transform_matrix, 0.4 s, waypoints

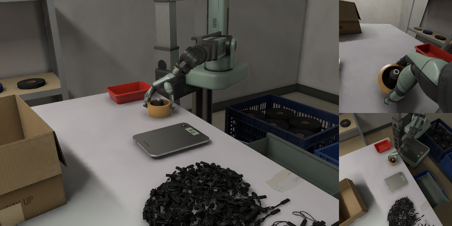R 170 -637 799, 18 -40 -90, -91 -41 0, 96, tips 14 -10 123, 21 106 124, 4 99 126, -12 101 122. Camera 1013 -1543 1269, -61 70 -38, 76 65 -3
matrix: 0.371 -0.912 0.176 0.170 -0.822 -0.411 -0.396 -0.637 0.433 0.002 -0.901 0.799; gripper: 0.096; thumb: 0.014 -0.010 0.123; index: 0.021 0.106 0.124; middle: 0.004 0.099 0.126; ring: -0.012 0.101 0.122

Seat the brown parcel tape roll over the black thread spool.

matrix: 0.371 -0.912 0.176 0.170 -0.822 -0.410 -0.395 -0.637 0.432 0.002 -0.902 0.795; gripper: 0.082; thumb: 0.015 -0.003 0.124; index: 0.021 0.102 0.125; middle: 0.004 0.098 0.126
